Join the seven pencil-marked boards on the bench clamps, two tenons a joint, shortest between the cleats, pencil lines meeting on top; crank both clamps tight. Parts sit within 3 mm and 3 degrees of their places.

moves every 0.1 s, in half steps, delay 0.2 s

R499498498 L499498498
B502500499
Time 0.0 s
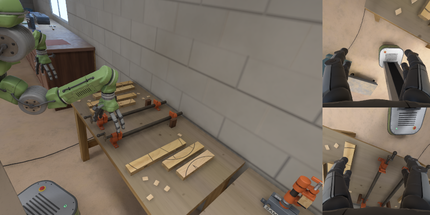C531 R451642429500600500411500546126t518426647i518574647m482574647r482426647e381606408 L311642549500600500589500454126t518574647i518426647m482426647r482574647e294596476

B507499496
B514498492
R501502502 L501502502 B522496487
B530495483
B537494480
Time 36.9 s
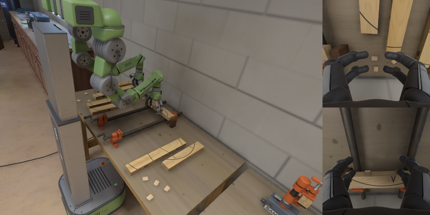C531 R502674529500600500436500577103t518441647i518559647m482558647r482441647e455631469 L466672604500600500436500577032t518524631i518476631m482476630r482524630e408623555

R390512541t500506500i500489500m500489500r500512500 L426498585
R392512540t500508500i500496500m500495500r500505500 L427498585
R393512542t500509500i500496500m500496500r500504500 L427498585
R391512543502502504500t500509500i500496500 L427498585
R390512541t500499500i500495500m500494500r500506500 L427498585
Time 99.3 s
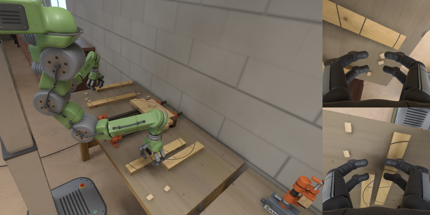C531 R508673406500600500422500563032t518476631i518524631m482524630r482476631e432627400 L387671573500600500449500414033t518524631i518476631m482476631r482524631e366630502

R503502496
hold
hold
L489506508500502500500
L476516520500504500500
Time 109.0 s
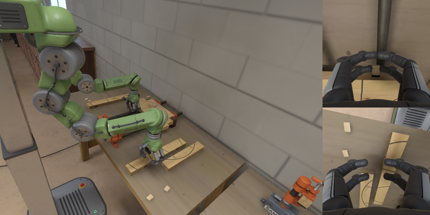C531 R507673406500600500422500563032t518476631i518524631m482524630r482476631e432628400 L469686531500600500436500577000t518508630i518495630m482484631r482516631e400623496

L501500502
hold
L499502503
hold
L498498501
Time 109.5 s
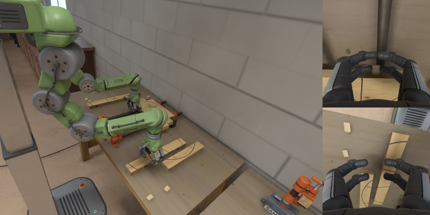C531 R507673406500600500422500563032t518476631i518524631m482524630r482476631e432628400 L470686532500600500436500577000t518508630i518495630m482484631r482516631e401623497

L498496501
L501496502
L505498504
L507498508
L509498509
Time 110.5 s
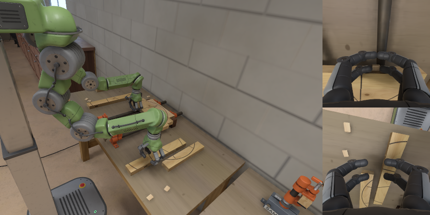C531 R507673406500600500422500563032t518476631i518524631m482524630r482476631e432628400 L472686534500600500436500577000t518508630i518495630m482484631r482516631e404620499

L498498501
Lt500503500i500497500m500502498r500498498
L498496501t500510501i500488501m500496499r500504499
Lt500515501i500483501m500493499r500508499
L498494501i500485501m500492500r500509500
L497494499t500507500i500491500m500493500r500508500
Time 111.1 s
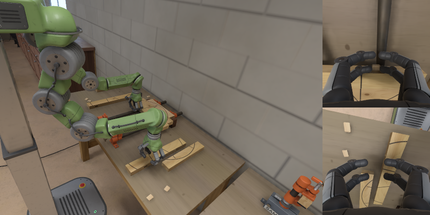C531 R507673406500600500422500563032t518476631i518524631m482524630r482476631e432628400 L472686534500600500436500577016t518517631i518485631m482481630r482518630e404621499

L494486497m500495501
L489476492m500497500r500503500
L488462491m500501500r500500501
L489452492r500498500
L490452494
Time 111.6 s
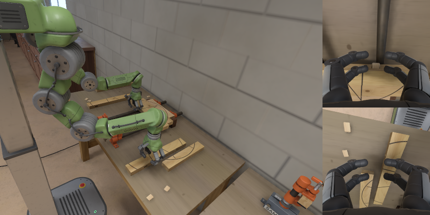C531 R507673406500600500422500563032t518476631i518524631m482524630r482476631e432628400 L471681533500600500436500577032t518524631i518476631m482474631r482526631e402621498

L491460496
L495476496
L497492499
hold
hold
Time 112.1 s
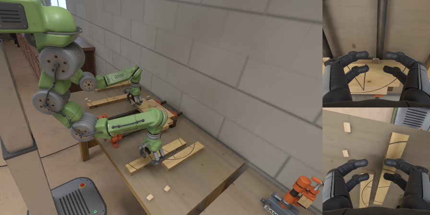C531 R507673406500600500422500563032t518476631i518524631m482524630r482476631e432628400 L470673532500600500436500577032t518524631i518476631m482476631r482524630e402621497

hold
L497498499
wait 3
Lt500505506i500494506m500494506r500506506
Lt500517513i500479515m500479515r500521515
Lt500536516i500462516m500462516r500538516
Lt500537510i500459509m500459509r500541509
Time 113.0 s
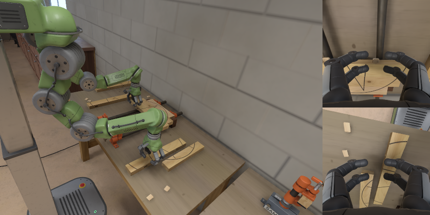C531 R507673406500600500422500563032t518476631i518524631m482524630r482476631e432628400 L470673532500600500436500577039t518528635i518473635m482472634r482528634e402621497

Lt500529502i500471501m500472501r500528501
Lt500516499
Lm500496499
hold
L495500503t500496500i500503500m500503500r500497500
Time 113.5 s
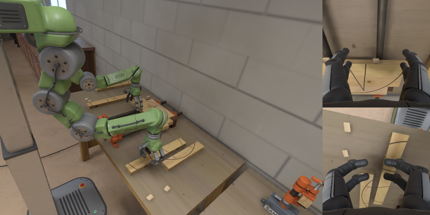C531 R507673406500600500422500563032t518476631i518524631m482524630r482476631e432628400 L470673532500600500436500577126t518574647i518426647m482426647r482573646e402621497

L481502515t500490500i500508500m500509500r500491500
L465506532t500489499i500512500m500512500r500488500
L445510554t500490499i500511500m500511500r500488500
L429514570t500493500i500511500m500511500r500488500
L419516578t500494500i500511500m500511500r500488500
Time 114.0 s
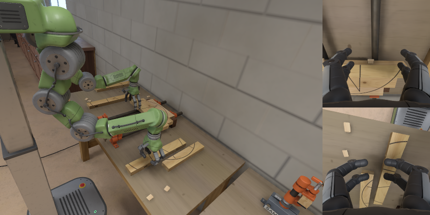C531 R507673406500600500422500563032t518476631i518524631m482524630r482476631e432628400 L464674539500600500436500577108t518562647i518438647m482439647r482561647e398622499

L417516581t500495500i500511500m500511500r500488500
L418516583t500494500i500511500m500511500r500488500
L417518581t500493500i500510500m500505500r500495500
L417518581501502502500t500492500i500504500m500505500r500496500
L417516581t500491500i500503500m500504500r500498500
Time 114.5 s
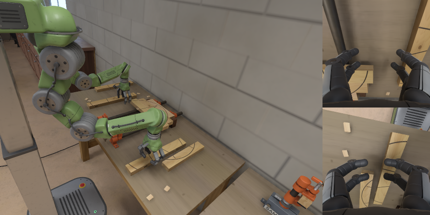C531 R507673406500600500422500563032t518476631i518524631m482524630r482476631e432628400 L443679560500600500436501577082t518552647i518455647m482454647r482544647e389624505

L419514578t500501500i500503500r500496500
L423514573t500498500i500511499m500510499r500489499
L437512561t500498500i500501500m500501500r500499500
L453508543t500495500i500498500r500503500
L476502522
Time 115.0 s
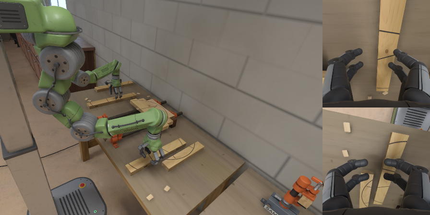C531 R507673406500600500422500563032t518476631i518524631m482524630r482476631e432628400 L424683579500600499437501578067t518545647i518463647m482461646r482537646e383623514

L492500507
Lr500501500
hold
hold
hold
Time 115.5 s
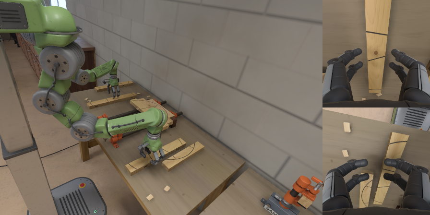C531 R507673406500600500422500563032t518476631i518524631m482524630r482476631e432628400 L421684582500600500437500578068t518542647i518458647m482458647r482542646e382622516

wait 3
L500498496
hold
L499498498
hold
hold
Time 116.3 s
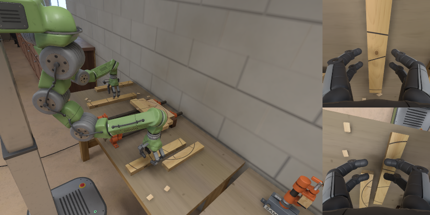C531 R507673406500600500422500563032t518476631i518524631m482524630r482476631e432628400 L421684582500600500437500578068t518542647i518458647m482458647r482542646e382622515

L497518499
L497538499499502498500
L497542499
L498532501502500499500
L499528498
L499526498
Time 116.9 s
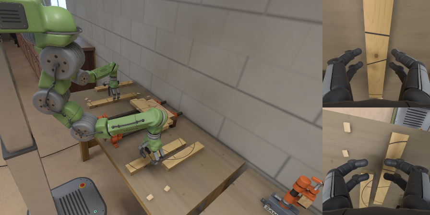C531 R507673406500600500422500563032t518476631i518524631m482524630r482476631e432628400 L421691582500600499438501578068t518542647i518458647m482458647r482542646e382623516

L499516498
hold
hold
hold
hold
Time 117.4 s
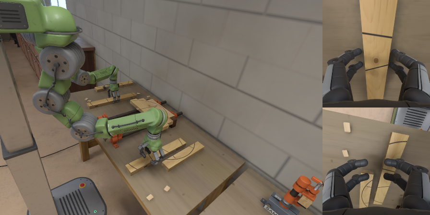C531 R507673406500600500422500563032t518476631i518524631m482524630r482476631e432628400 L421695582500600500437500578068t518542647i518458647m482458647r482542646e382623516

Lt500495500i500505500m500505500r500495500
L497500499
L497502499t500495500i500505500m500505500r500495500
L499502498t500495500i500505500m500505500r500495500
Lt500496499i500505499m500505499r500495499
L499500498t500483496i500524494m500524494r500476494
Lt500471491i500539486m500539486r500460486
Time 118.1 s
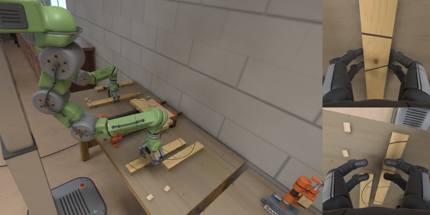C531 R507673406500600500422500563032t518476631i518524631m482524630r482476631e432628400 L421696582500600500437500578056t518536647i518465647m482465647r482536646e382623516

L499496498t500469489i500542483m500542483r500457483
L499488498t500473492i500537487m500537487r500462487
L499478498t500478494i500532490m500532490r500468490
L500462500t500481495i500528492m500528492r500472492
L499454498t500483496i500525494m500525494r500475494
L499448498t500485496i500523494m500523494r500477494
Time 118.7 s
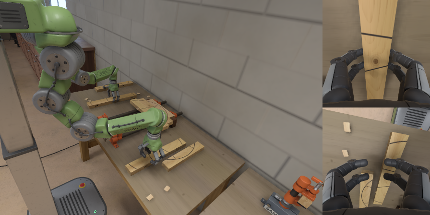C531 R507673406500600500422500563032t518476631i518524631m482524630r482476631e432628400 L421694582500600500437500578052t518534646i518466646m482466646r482534646e382624515

L499454498t500485497i500522495m500522495r500478495
L500470500t500486497i500521495m500521495r500479495
hold
L499496498
hold
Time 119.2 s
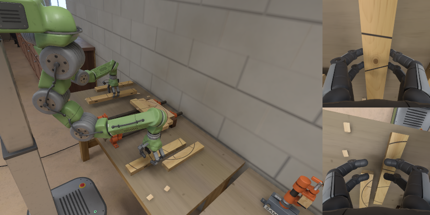C531 R507673406500600500422500563032t518476631i518524631m482524630r482476631e432628400 L421685582500600500437500578053t518534646i518466646m482466646r482534646e382623515

R499500494 L500492496500502500500
R498508479500502500500 L510484485500508500500
R498518458500504500500 L522472472500518500500
R499530435500506500500 L537456455500528500500
R499540414500506500500 L549444444500536500500
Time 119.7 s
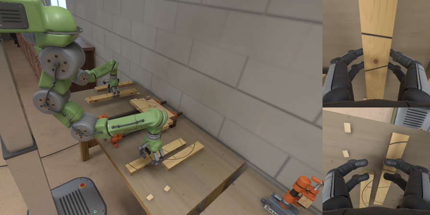C531 R507674404500600500423500564032t518476631i518524631m482524630r482476631e432628399 L422683581500600500440500580053t518534646i518466646m482466646r482534646e382623514

R498546403500506500500 L558440435500540500500
R496548400500508500500 L561442431500544500500
R497546402499508498500 L567460425500548500500
R496542409499508498500 L571482421500552500500
R498534424499506498500 L572496418498554501500
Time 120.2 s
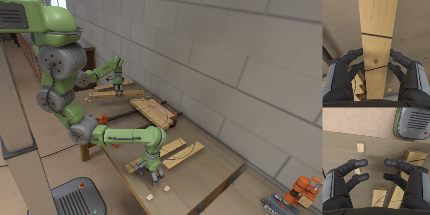C531 R507686381499600501427499569032t518476631i518524631m482524630r482476631e432631396 L436670566500600501471499596053t518534646i518466646m482466646r482534646e387622507

R497524445499506498500 L573496420497552499500
R497512470 L573496420499552498500
L571496421499552498500
L570494419500554500500
R496498502 L570494419500552500500
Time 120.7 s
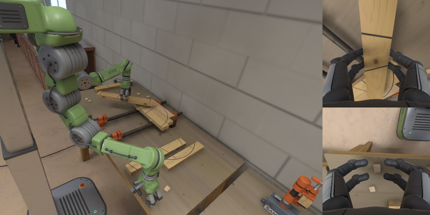C531 R507693367500600501430500572032t518476631i518524631m482524630r482476631e435631394 L455670545500600500519500598053t518534646i518466646m482466646r482534646e394621500

L570496419499552498500
L571496421499552498500
L568498425499552498500
L562504430499546498500
L543516449499532498500
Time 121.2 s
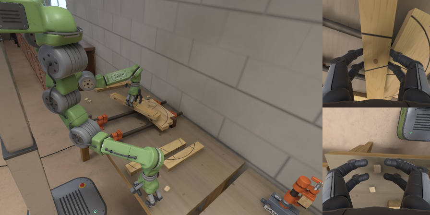C531 R507692367500600500430500572032t518476631i518524631m482524630r482476631e434631394 L474670524499600500562500579053t518534646i518466646m482466646r482534646e405617493

L522526472499518498500
L504520491
hold
hold
hold
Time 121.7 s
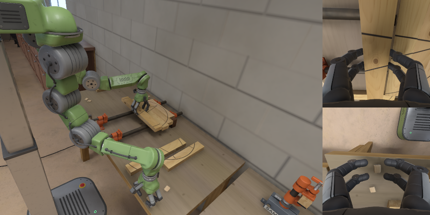C531 R507693367500600500430500572032t518476631i518524631m482524630r482476631e434631394 L483675515500600500577500564053t518534646i518466646m482466646r482534646e409616491

hold
hold
hold
hold
L495494503
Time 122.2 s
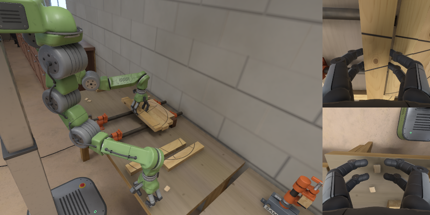C531 R507693367500600500430500572032t518476631i518524631m482524630r482476631e434631394 L483675515500600500577500564053t518534646i518466646m482466646r482534646e409616491

hold
R496498500
L497496499
hold
R496506500 L494502497
R496520500 L489514492
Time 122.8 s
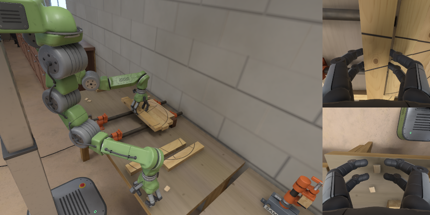C531 R507693367500600500430500572032t518476631i518524631m482524630r482476631e434631394 L483675515500600500577500564053t518534646i518466646m482466646r482534646e409616491

R494530501500498500500 L485522490
R495532498 L489522492
R496528500 L493520495
R497522499 L495518498
R496514502500500500500 L497512499
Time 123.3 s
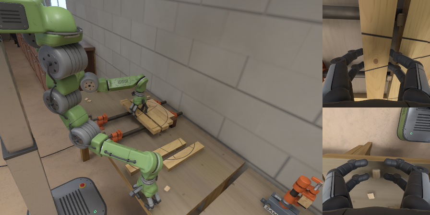C531 R506700367500600500430500571032t518476631i518524631m482524630r482476631e434633394 L481681513500600500577500564053t518534646i518466646m482466646r482534646e407619490

R497506499
hold
hold
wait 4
R498498501500502500500t500505500i500494499m500495500r500506500 L496502500502500499500t500493499i500511498m500511498r500489498
Rt500510500m500490500r500510500 L496500500504500498500t500501500i500501500m500501500r500499500
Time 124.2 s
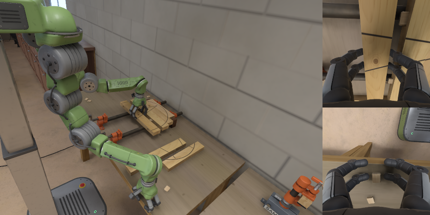C531 R506702367500600500430500571032t518476631i518524631m482524630r482476631e434633394 L481683513500600500577500564053t518534646i518466646m482466646r482534646e407619490

R498498501500504500500t500506500m500495500r500505500 L496500500503500496500i500499500m500499500r500501500
Rt500502500i500495500m500495500r500505500 L497500499503500496500t500501500i500498500m500498500r500501500
R498496501500504500500t500501500i500495500m500497500r500503500 Lt500501500i500498500m500498500r500501500
L497498499503500496500t500502500i500497500m500497500r500502500
R498498501500504500500t500498500i500499500m500499500r500501500 L496496500504500495500t500504500i500495500m500495500r500504500
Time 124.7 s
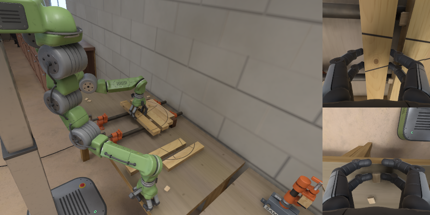C531 R506702367500600500431500573018t518483631i518517630m482516630r482483631e434633394 L481683513502600502577497564057t518537646i518464646m482464646r482537646e405620489

Rt500500499i500498499m500496498r500504498 L496494500506500494500i500496500m500496500
R496500500500504500500t500502498i500495497m500493496r500507496 L496494497507500492500
R496498500t500504498i500494497m500492496r500508496 L498490496509500488500
R497492499t500503498i500495497m500491495r500509495 L494492497514500483500
R498482501t500502499i500496498m500490495r500510495 L492490498518500479500
